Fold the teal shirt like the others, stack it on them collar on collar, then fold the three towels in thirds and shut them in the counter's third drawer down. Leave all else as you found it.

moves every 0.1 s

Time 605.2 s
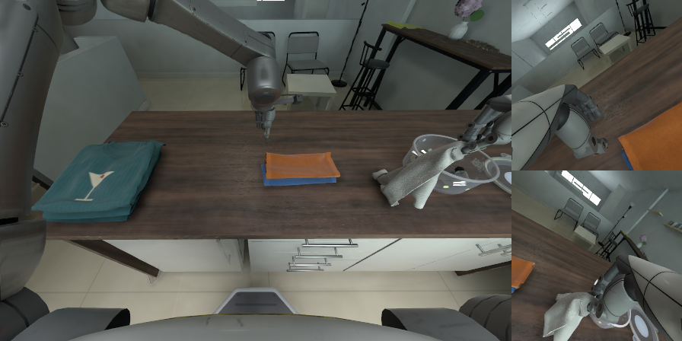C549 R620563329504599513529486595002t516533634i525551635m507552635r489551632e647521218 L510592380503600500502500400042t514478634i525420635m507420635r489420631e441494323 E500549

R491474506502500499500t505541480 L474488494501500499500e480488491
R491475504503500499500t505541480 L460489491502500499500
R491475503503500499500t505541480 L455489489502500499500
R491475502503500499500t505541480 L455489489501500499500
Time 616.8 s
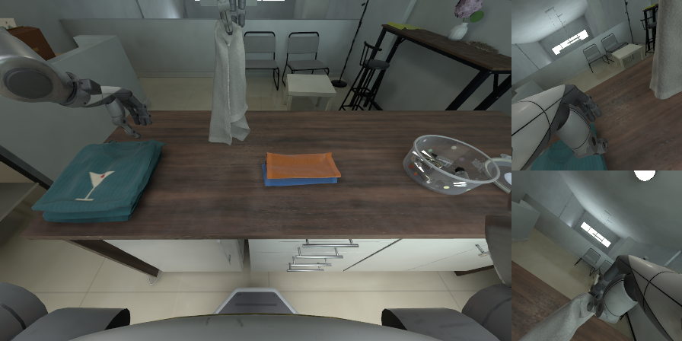C549 R486517376500592539499461592001t516534634i525551635m507552636r489551632e572489317 L418573357515599508501508400042t514478634i525420635m507420635r489420631e357508261 E500549

Rt505540481
Rt505540481
Rt505540481
Rt505540481
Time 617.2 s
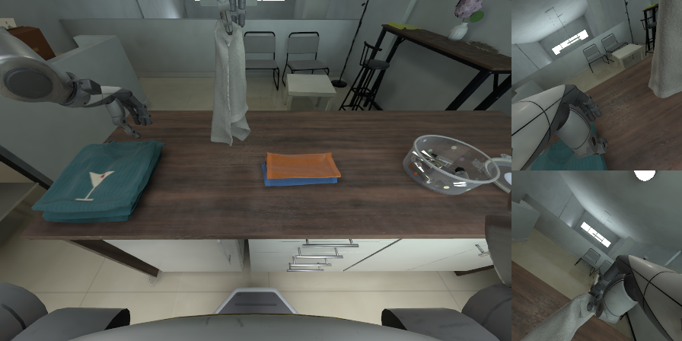C549 R486517376500592539499461592001t516534634i525551635m507552636r489551632e572489317 L418573357515599508501508400042t514478634i525420635m507420635r489420631e357508261 E500549

Rt505540481
Rt505540481
Rt505540481
Rt505540481
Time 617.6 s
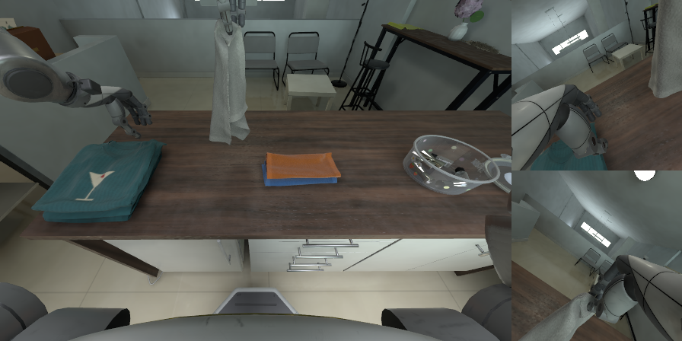C549 R486517376500592539499461592001t516534634i525551635m507552636r489551632e572489317 L418573357515599508501508400042t514478634i525420635m507420635r489420631e357508261 E500549

Rt505540481
Rt505540481
Rt505540481
Rt505540481
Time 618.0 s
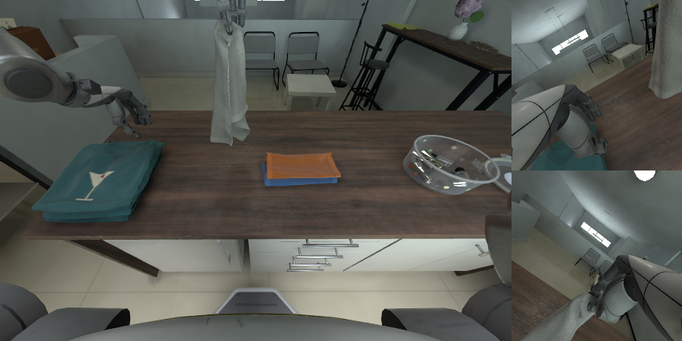C549 R486517376500592539499461592001t516534634i525551635m507552636r489551632e572489317 L418573357515599508501508400042t514478634i525420635m507420635r489420631e357508261 E500549

Rt505540481
Rt505540481
Rt505540481
Rt505540481
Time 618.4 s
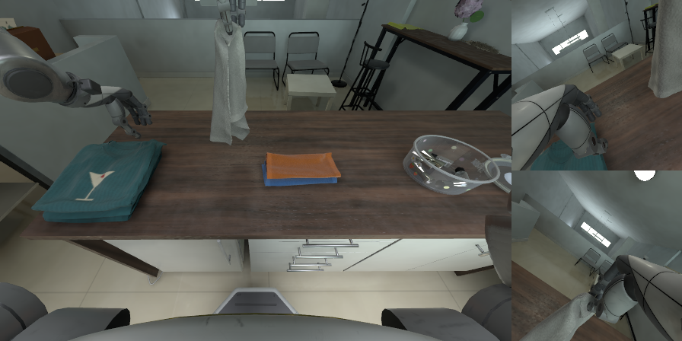C549 R486517376500592539499461592001t516534634i525551635m507552636r489551632e572489317 L418573357515599508501508400042t514478634i525420635m507420635r489420631e357508261 E500549

Rt505540481
Rt505540481
Rt505540481
Rt505540481
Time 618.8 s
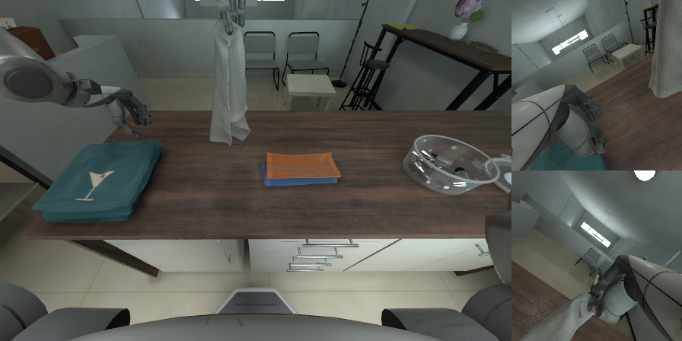C549 R486517376500592539499461592001t516534634i525551635m507552636r489551632e572489317 L418573357515599508501508400042t514478634i525420635m507420635r489420631e357508261 E500549

Rt505540481
Rt505540481
Rt505540481 Lt500501500i500499500m500498500r500498500
R501499499500503502500t505540481 L502500499502497498500t499505500i500495500m500495500r500495500
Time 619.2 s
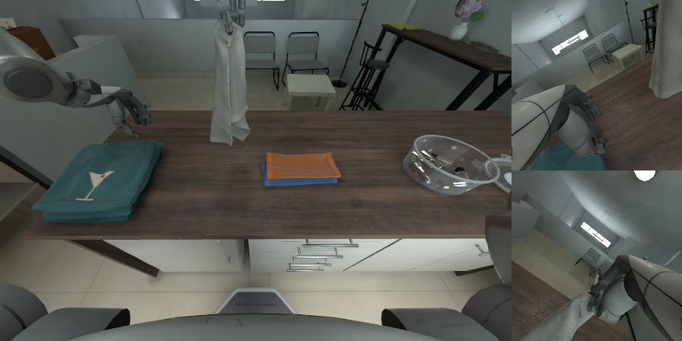C549 R486517376500592539500461592001t516534634i525551635m507552636r489551632e572489317 L418573357515598508501508400043t514479634i525420635m507419635r489419631e357508261 E500549

R500498499500507504500t505540481 L504501499504493496500t499508500i500492500m500492500r500492500
R500498499501510504500t505540481 L505502499504491495500t499507500i500493500m500493500r500493500
R500498500501510504500t505540481 L506502498504490495500
R501497500500510505500t505540481 L506502499504490495500
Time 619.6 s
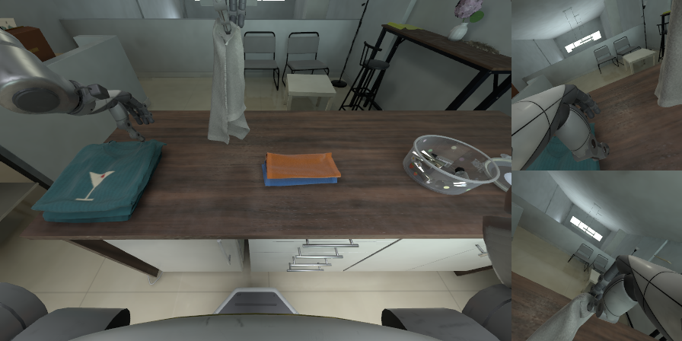C549 R485517377499592539515461591001t516534634i525551635m507552636r489551632e569488317 L420574357521596516515513402058t513486634i525412635m507412635r489411631e357508260 E500549

R501498500500510505500t505540481 L506502499504490495500t500501500
R501498500500510504500t505540481 L506502499504490496500
R500498500501510504500t505540481 L506502499505490496500
R500498499501510505500t505540481 L506502499505490495500
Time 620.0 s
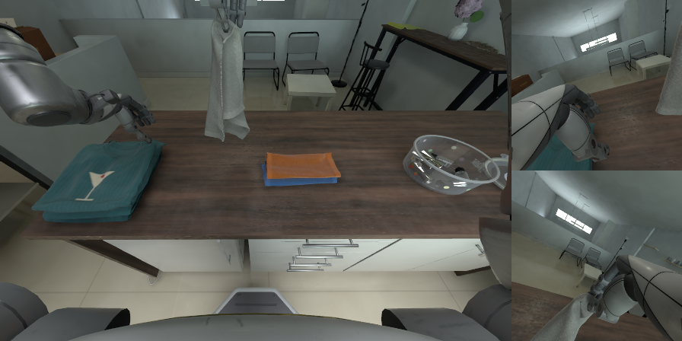C549 R485517377499592540530463588001t516534634i526551635m507552636r489551632e564487317 L422575357525593526530518406059t512487634i525412635m507411635r489411631e357507262 E500549

R500498499500510505500t505540481 L506503499504490495500
R501498500500510504500t505540481 L506503499504490495500
R501498500500509504500t505540481 L506502499504490495500
R501498500501510505500t505540481 L506502499504490495500
